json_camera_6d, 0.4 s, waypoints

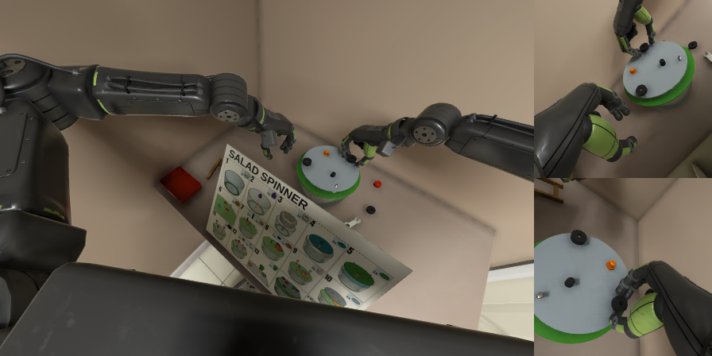R 258 -60 591, 0 56 83, -55 -69 47, 32, tips 15 23 124, 24 70 126, 6 70 125, -10 40 66, -21 39 60. L 28 -72 536, 0 55 84, -83 47 -30, 34, tips 15 -23 124, 23 -71 125, 6 -71 125, -10 -40 66, -21 -39 60. Base. Head 9 56. Camera 600, 0 -56 -83
{"right": {"position": [0.258, -0.060, 0.591], "rotation": [-0.837, 0.454, -0.305, -0.547, -0.691, 0.473], "gripper": 0.032, "thumb": [0.015, 0.023, 0.124], "index": [0.024, 0.070, 0.126], "middle": [0.006, 0.070, 0.125], "ring": [-0.010, 0.040, 0.066], "little": [-0.021, 0.039, 0.060]}, "left": {"position": [0.028, -0.072, 0.536], "rotation": [0.556, 0.694, -0.457, -0.831, 0.466, -0.303], "gripper": 0.034, "thumb": [0.015, -0.023, 0.124], "index": [0.023, -0.071, 0.125], "middle": [0.006, -0.071, 0.125], "ring": [-0.010, -0.040, 0.066], "little": [-0.021, -0.039, 0.060]}, "base": [0.000, 0.000, 0.000], "head": [0.150, 0.978]}

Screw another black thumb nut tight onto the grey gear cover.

{"right": {"position": [0.258, -0.061, 0.591], "rotation": [-0.363, 0.773, -0.520, -0.932, -0.298, 0.208], "gripper": 0.032, "thumb": [0.015, 0.023, 0.124], "index": [0.023, 0.071, 0.126], "middle": [0.006, 0.070, 0.125], "ring": [-0.010, 0.040, 0.065], "little": [-0.022, 0.039, 0.060]}, "left": {"position": [0.028, -0.072, 0.535], "rotation": [0.556, 0.694, -0.457, -0.831, 0.466, -0.303], "gripper": 0.034, "thumb": [0.016, -0.023, 0.124], "index": [0.023, -0.071, 0.125], "middle": [0.006, -0.071, 0.125], "ring": [-0.010, -0.040, 0.066], "little": [-0.021, -0.039, 0.060]}, "base": [0.000, 0.000, 0.000], "head": [0.150, 0.978]}
